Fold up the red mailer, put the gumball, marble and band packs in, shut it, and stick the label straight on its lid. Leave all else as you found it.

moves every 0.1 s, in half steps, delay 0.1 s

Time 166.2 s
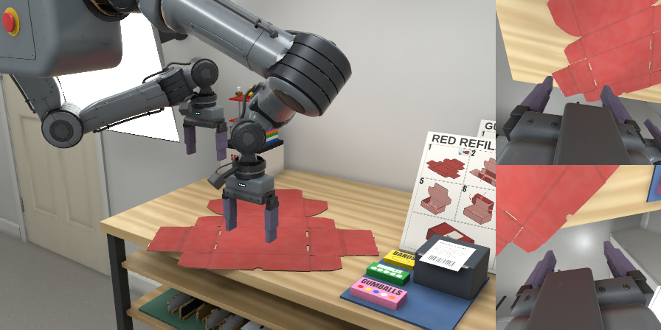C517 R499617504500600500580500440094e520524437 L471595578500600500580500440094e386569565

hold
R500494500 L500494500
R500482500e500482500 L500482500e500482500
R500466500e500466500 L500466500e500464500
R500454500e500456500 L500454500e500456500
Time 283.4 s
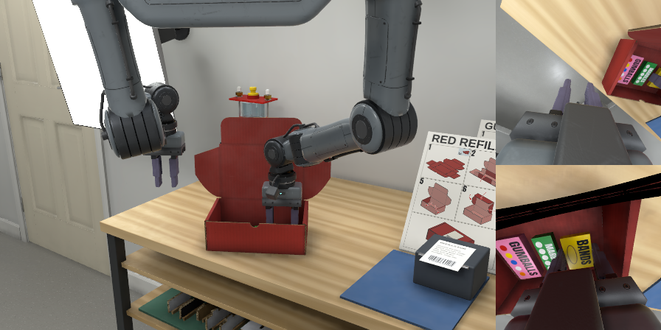C517 R519640552500600500599500485049e559552479 L447607557500600500599500490030e448551478

R499514498
hold
hold
hold
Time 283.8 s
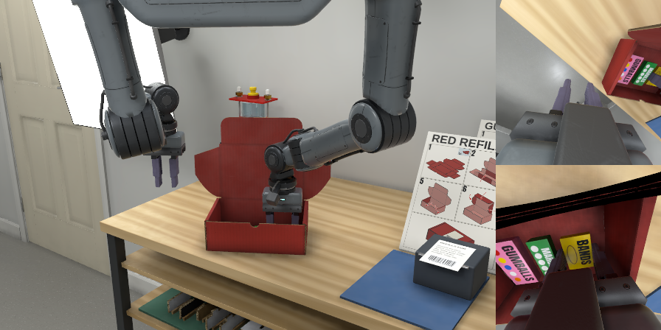C517 R519643552500600500599500485050e559552480 L447607557500600500599500490030e448551478

hold
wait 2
R500456500 L504496507499518498500e501500502
R500410500 L509494514499538498500e501500504
R506384500501494502500 L510492518501550497500e502500508
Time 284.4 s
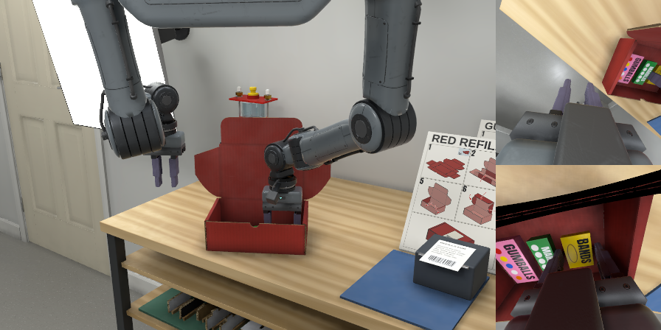C517 R519642552500600499599500485061e559552479 L447607557500600500599500488030e448551479

R511384501500488500500 L510490518501552497500e502500506
R511426501 L508492512501534497500e489502493
R504476501 L501498504500514500500e478504482
Le472504477
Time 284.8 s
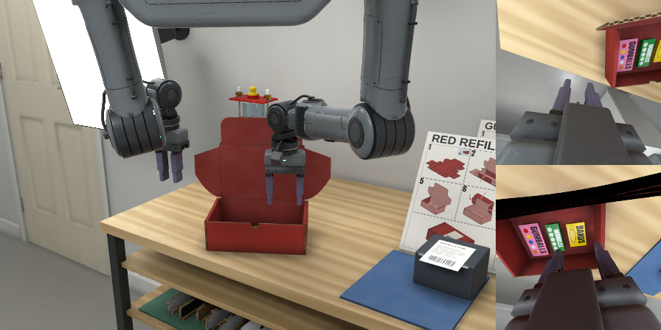C517 R520619552500600501600500490061e555553471 L450605561502600500589498455030e448551479

L500500500e473504479
Le475502481
Le476502482
Le476502484
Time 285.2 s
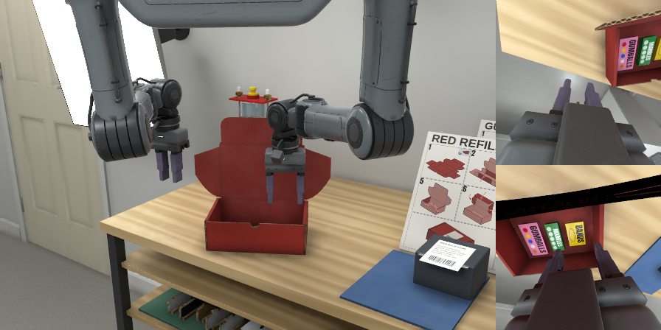C517 R521618552500600500600500491061e555553471 L450605561502600500588498452030e442552475

Le477500486
hold
L500500500e479500492
Le473502494
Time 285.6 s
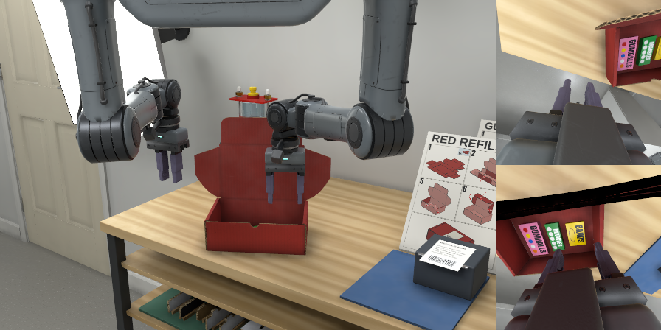C517 R521618552500600500600500491061e555553471 L450605561502600500588498452030e438552473

Le476500497
Le479500500
hold
hold
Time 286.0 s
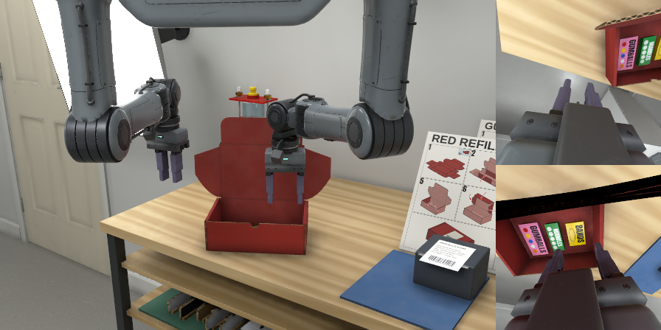C517 R521618552500600500600500491061e555553471 L450605561502600500588498452030e433552472

Re498500488
hold
hold
hold
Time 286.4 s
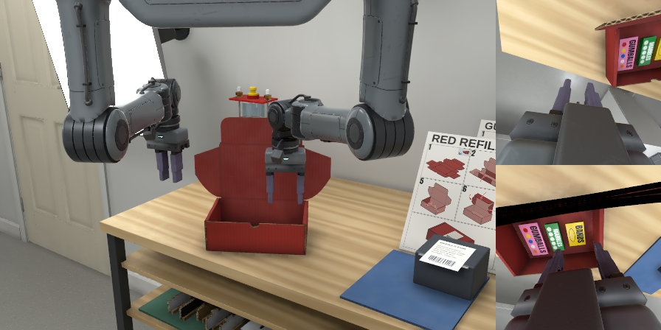C517 R521618552500600500600500490061e555553469 L450605561502600500588498452030e432552472

hold
Re494500494
hold
hold
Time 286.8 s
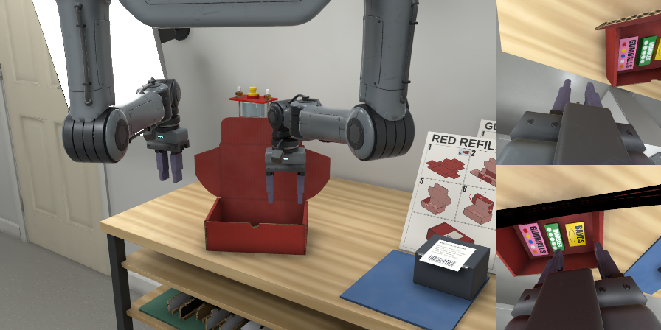C517 R521618552500600500600500491061e555553469 L450605561502600500588498452030e432552472

R500498500500500500469e491500505
R520482502503480501500 L504498505502516499500
R547460502503450501500 L506492513501540497500
R575454504503434501500 L514490519501554497500
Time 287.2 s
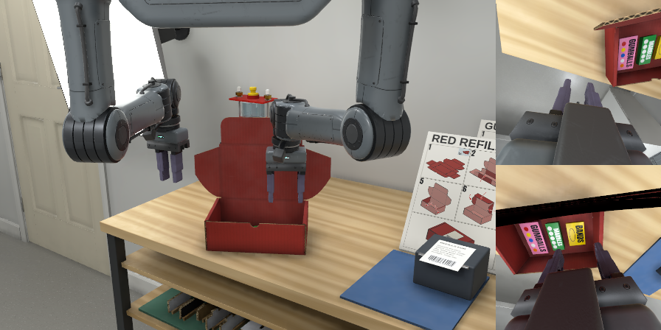C517 R522616552499600501600501497061e554553468 L450605562502600500585499448030e433552472

R578462509501428502500 L514490523501558497500
R571470505501428502500 L507490523501560497500e517500526
R573472504503428503500 L510490524501560497500
R576472508503426503500e479500500 L513488527501560497500
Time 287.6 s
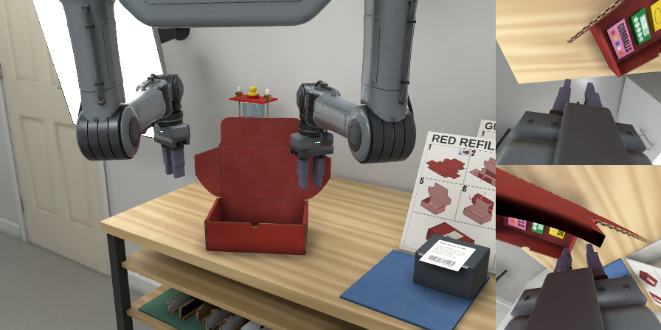C517 R536608553497600501591502541031e554553463 L452603565504600500560497420030e437553477

R571474511501426502500 L512490532501560497500
R559476528503428501500 L511490541501556497500
R548480546503430501500 L510492551499552498500
R533486557503440501500 L510492553499546498500
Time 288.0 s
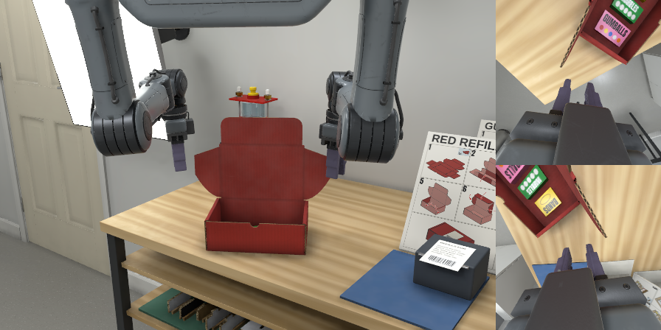C517 R553602556494600500550503587030e548553466 L455601573506600498514497401030e442552485

R517490560501452502500 L507492548501536497500
R506496540500470500500 L503496530501522497500
R503498518 L502500514
R501500502500498500500
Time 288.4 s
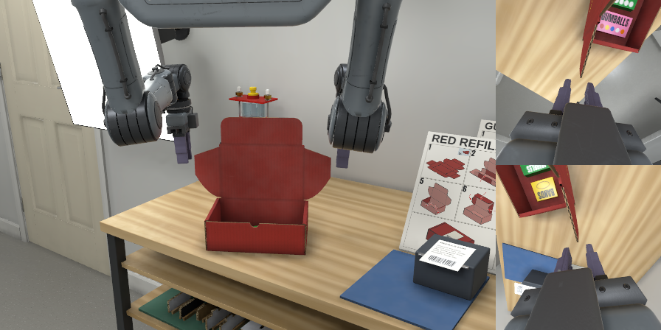C517 R558600567493600499517503599030e547552479 L456599582506600497487498401030e444550496

hold
hold
R488500502 L511500496
R467500502 L533500492
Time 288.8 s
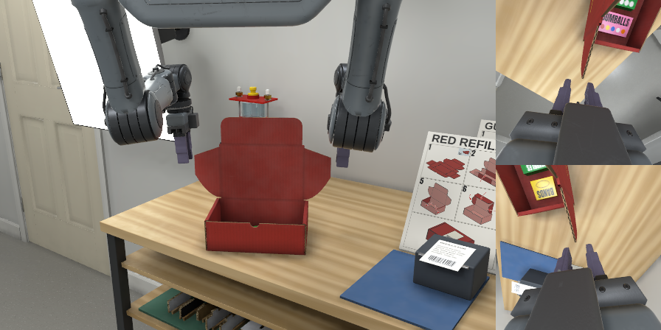C517 R558599568493600498514503599030e548552480 L457599583507600497486498401030e444550496

R455500504 L544500493
R458500505500500500492 L542500493500500500492
R470500505 L530500495
R486500502500500500492 L516500497500500500492
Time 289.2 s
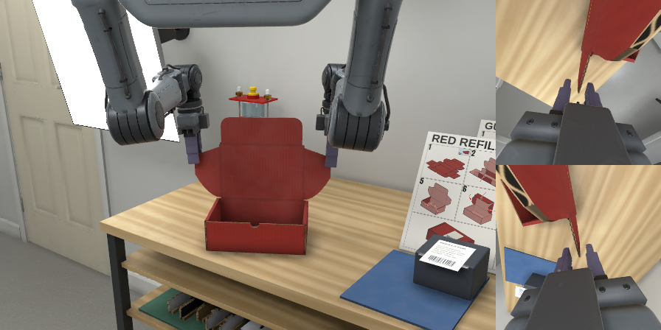C517 R551599568493600499515502599030e547552480 L464599582507600497486498401030e445550495

R496500499500500500492
R500500500500500500492
R500500500 L500500500500500500492
R500500500500500500492
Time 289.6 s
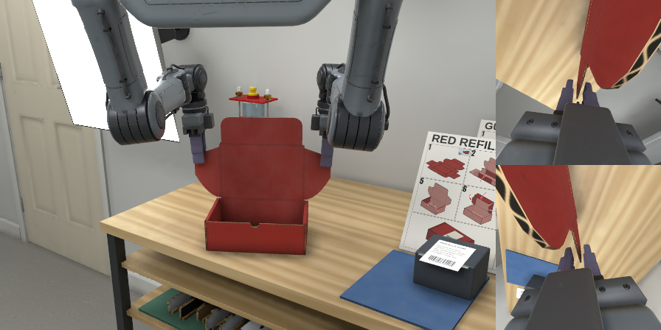C517 R548599569493600498515502599022e547551480 L467599581507600497486498401022e446550495

R500500500500500500494 L500500500500500500494
R500500500500500500493
L500500500500500500497
hold
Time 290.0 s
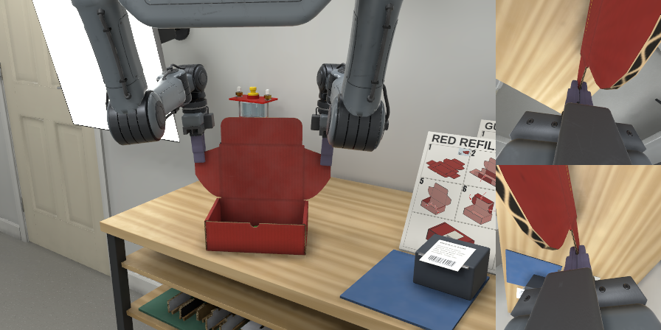C517 R548599569493600499515502599004e547551480 L467599581507600497486498401005e446550495

hold
hold
L500502500500500500497
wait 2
R500500494500512500500 L498502494500490500500
R498500488500526500500 L498500488500478500500
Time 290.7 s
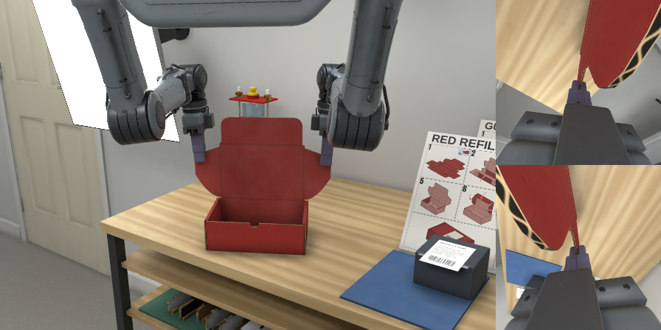C517 R548599569493600499516502599004e547551480 L467599581507600497486498401002e446550495

R496500480500536500500 L500500481500466500500
R493500477500546500500 L502500479498454501500
R488500474499556498500 L504500474498444501500
R483500474499562498500 L508500472501438502500
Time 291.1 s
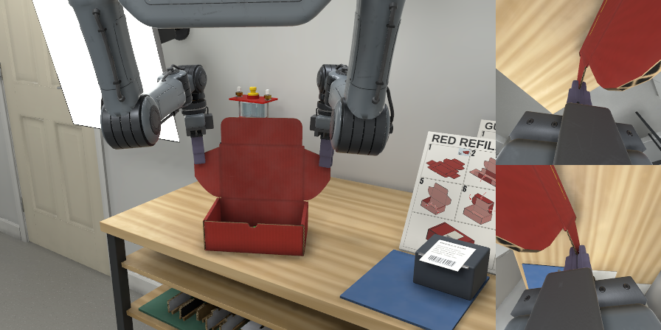C517 R547599565493600501545502589005e548552475 L467599577506600499516498401002e444551491

R478500476500568500500 L514500471501432502500
R472500477500572500500 L518500469498428501500
R469500480499572498500 L523500472498428501500
R467500483501572497500 L527500473501428502500
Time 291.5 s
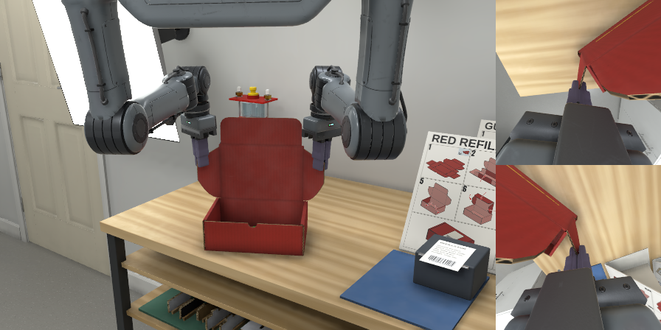C517 R542599559496600503583502555005e552553468 L469599571505600502563499423002e439553485

R463502482506574500500 L531504471506428498500
R462506480515572500500 L531508471511430496500
R466512477528566502500 L530512468519436494500
R470516478542556501500 L525516467525444492500
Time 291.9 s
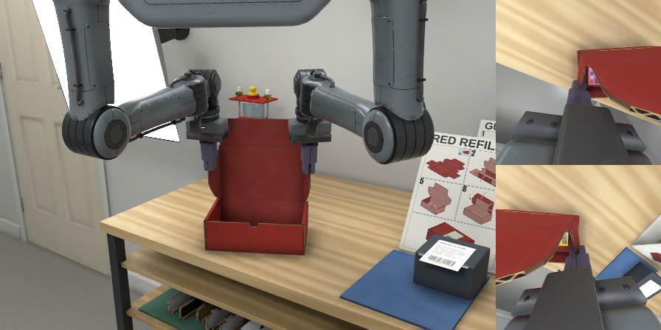C517 R534600555501599513600498504005e562553465 L475600565503599512594501466002e430553482

R475520474549538502500e622472502 L516520466529462491500
R484522476552518498500e603470520 L507524470531482492500
R489526472555508495500e545484503 L502526472532494494500e430482491
R493530471560504492500e502498472 L497530471536498493500
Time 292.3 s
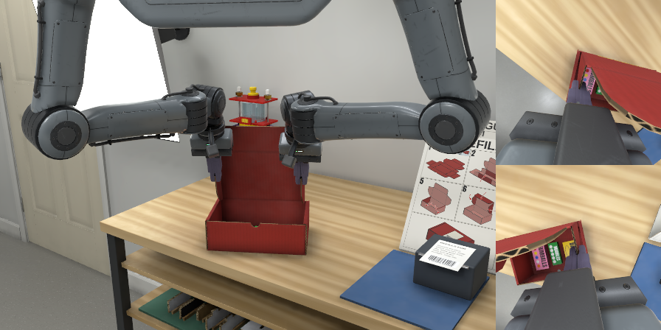C517 R531604551508590543598501480005e585547464 L478604559504595532599499490002e412550479

R494534468563502488500e481504460 L497536471538500494500
R494536473565500488500e466510465 L496540474541502496500
R493534479566500490497e446514467 L498540480539502496500
R493532483562500491500e419518462 L499538484534500496500
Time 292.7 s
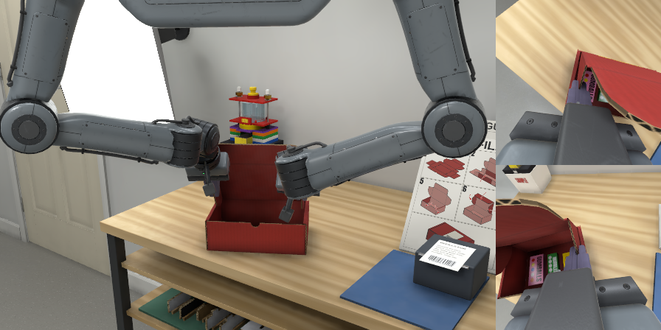C517 R530612545516554583598504479005e583548458 L477612553508578563599497490002e402547477

R491532486554500491500e401516464 L500534487530500495500
R493522490532500494500e426510479 L500522492518502498500
hold
R500500500502500499500
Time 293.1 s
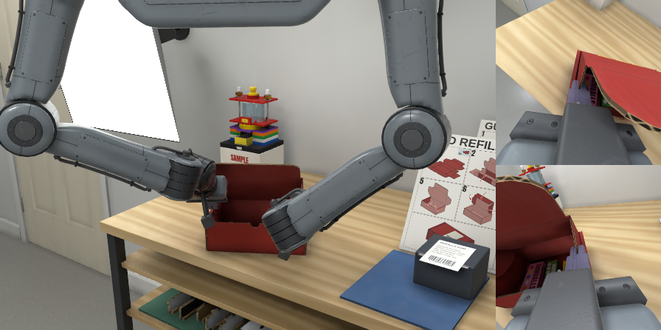C517 R529617542518525595598505480002e566551452 L477617550510564576599497489002e403547473

hold
R498500501
hold
hold
L502502499498500501522
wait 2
